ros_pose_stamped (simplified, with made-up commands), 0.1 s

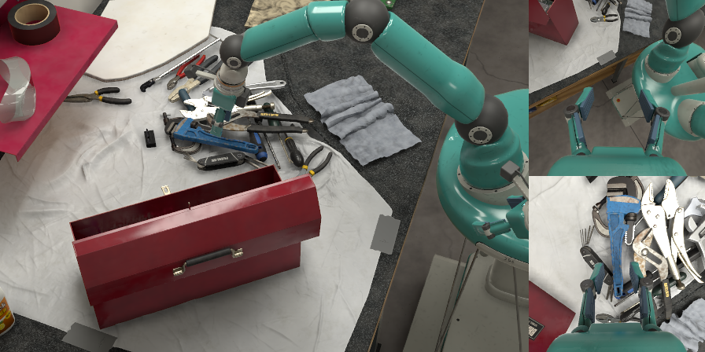R 142 -760 93, 0 -20 -98, -100 -1 0, 42. L 364 -116 298, -44 -52 -73, -83 54 12, 73. Camera 1430 -133 1543, -61 -25 -75, -36 93 -1
right_pose: {position: {x: 0.1423, y: -0.7604, z: 0.0928}, orientation: {x: 0.708, y: -0.699, z: 0.072, w: 0.070}}
right_gripper: {position: 0.0419}
left_pose: {position: {x: 0.3636, y: -0.1159, z: 0.2978}, orientation: {x: 0.465, y: -0.806, z: 0.122, w: 0.345}}
left_gripper: {position: 0.0733}

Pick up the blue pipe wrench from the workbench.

right_pose: {position: {x: 0.1420, y: -0.7623, z: 0.0817}, orientation: {x: 0.708, y: -0.699, z: 0.076, w: 0.069}}
right_gripper: {position: 0.0390}
